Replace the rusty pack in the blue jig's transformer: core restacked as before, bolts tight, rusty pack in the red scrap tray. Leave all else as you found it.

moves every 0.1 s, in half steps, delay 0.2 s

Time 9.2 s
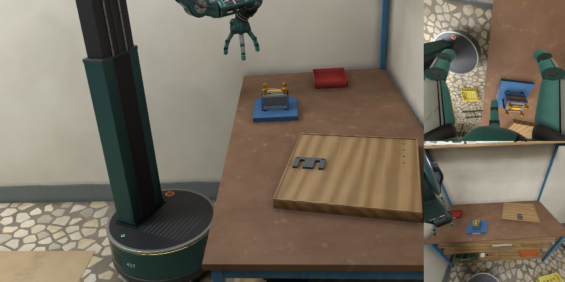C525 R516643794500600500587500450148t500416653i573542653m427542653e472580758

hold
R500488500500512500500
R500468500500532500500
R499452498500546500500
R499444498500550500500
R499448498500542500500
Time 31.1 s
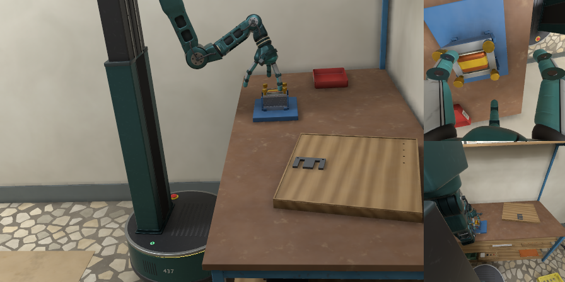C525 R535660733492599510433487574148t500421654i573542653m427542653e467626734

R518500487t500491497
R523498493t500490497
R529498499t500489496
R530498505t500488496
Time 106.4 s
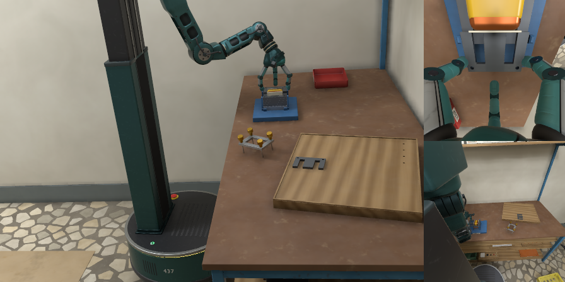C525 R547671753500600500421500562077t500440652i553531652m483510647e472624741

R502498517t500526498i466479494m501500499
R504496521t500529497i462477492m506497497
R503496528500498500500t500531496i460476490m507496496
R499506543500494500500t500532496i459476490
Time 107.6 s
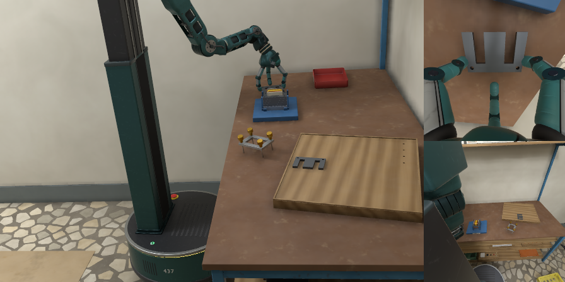C525 R545683788500600500409500542078t500440652i553531652m482510647e476619756

R498522514
R500512500500498500500
Rt500529497i462478492m499500500
R499498498t500528497i463478493m498501501
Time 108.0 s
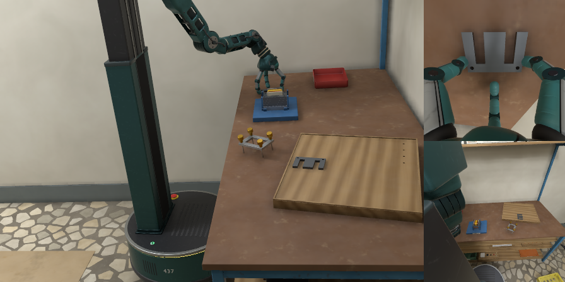C525 R544688793500600501408500539076t500440652i553531652m485509646e478618759

Rt500527497i464479493m497502501
hold
hold
Rt500485499i511506500m484509506
Rt500481498i513508499m481511506
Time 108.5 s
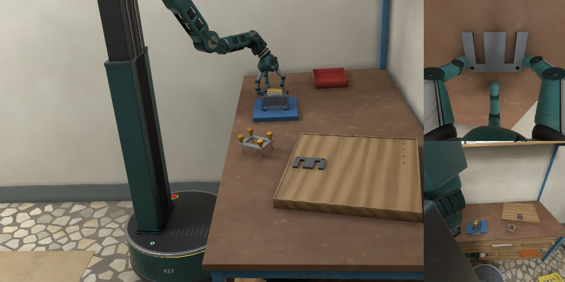C525 R544688793500600501408500538079t500440652i553531652m482511647e478618759

Rt500478496i516509497m480511505
Rt500485497i510506498m479512502
Rt500501501i499500500m479512500
Rt500509503i495497501m480511499
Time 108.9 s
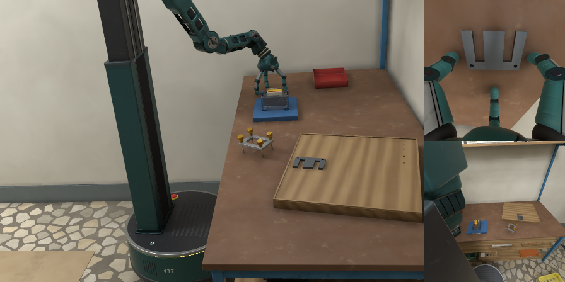C525 R544688793500600500408500538121t500418649i567539651m460523653e478618759

Rt500511503m483510499
Ri497498501m491505499
Rt500503501
hold
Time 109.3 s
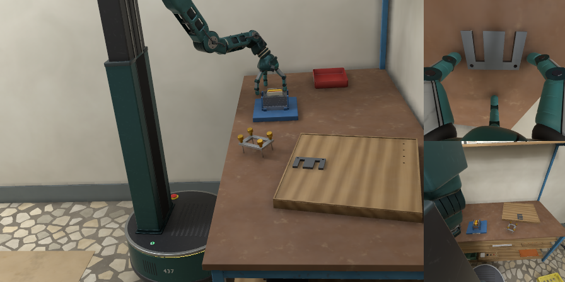C525 R544688793500600500408500538127t500427652i563536652m438536653e478618759

Rt500501500
hold
R500498500t500502500i498499500m502499500
R501482497500502500500t500506500i492495501m508495501
R501464488500506500500t500501500i498499500m502499500
R500454460500520500500t500507501i490494501m510494501
R497454432500534500500t500498500i503502500m497502500
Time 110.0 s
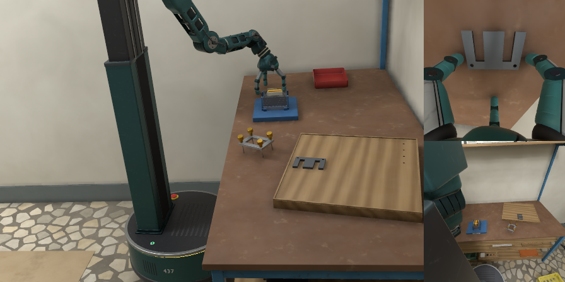C525 R544685793500600500408500539118t500432653i558533653m442533653e477618758

R498452416500542500500
R499452409498544501500
R499454409498546501500
R499454409498546501500
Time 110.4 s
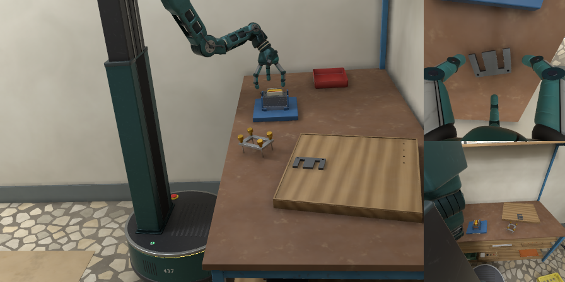C525 R544675778501600501421500561120t500431653i559534653m441534653e475621751

R499454409499546503500
R499454409499546503500
R500466406498548501500
R500478402498550501500
